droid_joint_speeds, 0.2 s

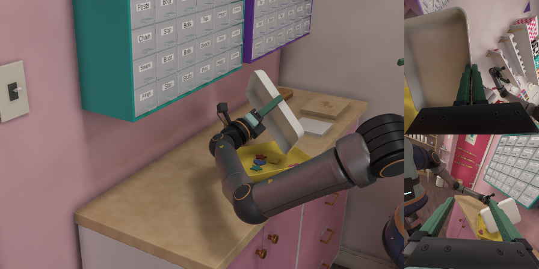R joints 73 48 -58 83 -23 77 -85, 442 -98 327, -26 96 -7, 93 27 25, 80. L joints 32 44 -25 73 -18 58 -49, 568 233 220, 44 -83 34, -69 -6 73, 3. Torso joints 347. Camera -673 757 693, 89 -22 -40, -24 -97 1

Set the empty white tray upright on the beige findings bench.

[0.00, 0.00, 0.00, 0.01, 0.00, 0.00, 0.00, 0.00, -0.05, 0.16, 0.00, 0.19, -0.03, -0.09, 0.06, 1.00, 0.000]
